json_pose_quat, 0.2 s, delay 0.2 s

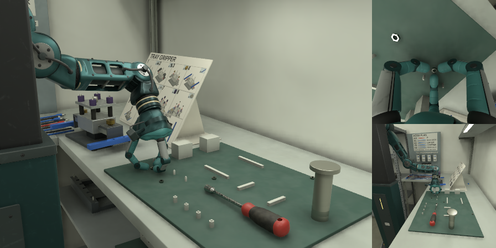R 79 -400 6, 1 0 -100, 100 7 1, 19, tips 0 -18 136, 15 9 136, -15 9 136. Base. Camera -711 -10 361, 82 -51 -26, -53 -85 0
{"arm": {"position": [0.079, -0.400, 0.006], "rotation": [0.002, 0.683, 0.731, 0.002], "gripper": 0.019, "thumb": [0.000, -0.018, 0.136], "index": [0.015, 0.009, 0.136], "middle": [-0.015, 0.009, 0.136]}, "base": [0.000, 0.000, 0.000]}

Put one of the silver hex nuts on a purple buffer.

{"arm": {"position": [0.079, -0.399, 0.004], "rotation": [0.002, 0.683, 0.731, 0.003], "gripper": 0.005, "thumb": [0.000, -0.010, 0.136], "index": [0.009, 0.005, 0.136], "middle": [-0.009, 0.005, 0.136]}}
